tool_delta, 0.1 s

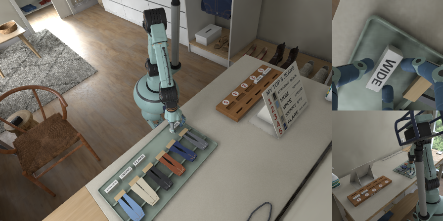R -96 971 748, 0 100 -1, 72 0 -69, 43, tips 0 -30 146, 26 15 146, -25 15 147. Base. Camera 1001, -11 74 66, 99 15 0

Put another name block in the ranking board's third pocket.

R500500500500500500487t500512500i490494500m510494500 B500500500
